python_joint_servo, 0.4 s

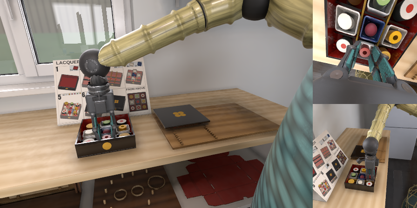R joints 118 -10 70 90 -60 -69 81, 560 351 55, -1 -1 -100, 14 -99 1, 34. Torso joints 526. Base. Camera 29 233 356, 93 -10 -36, -11 -99 -3
arm.servo_j([2.052, -0.170, 1.230, 1.575, -1.053, -1.196, 1.415])
arm.gripper.move(0.034)
torso.move(0.526)
base.move(0.000, 0.000, 0.000)

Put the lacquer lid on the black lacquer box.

arm.servo_j([2.083, -0.160, 1.259, 1.561, -1.020, -1.234, 1.396])
torso.move(0.525)
